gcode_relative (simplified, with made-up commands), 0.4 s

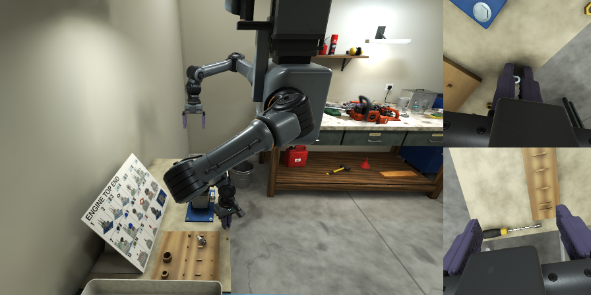R 400 -325 301, 0 26 -97, 100 0 0, 94. L 217 120 12, 0 0 -100, -87 -50 0, 11. Base. Camera 228 833 772, 1 -89 -46, -100 -2 0

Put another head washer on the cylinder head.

T2 G91 G1 X5.0 Y-4.7 Z27.9 A0.0 B-0.1 C-0.6 S9.0
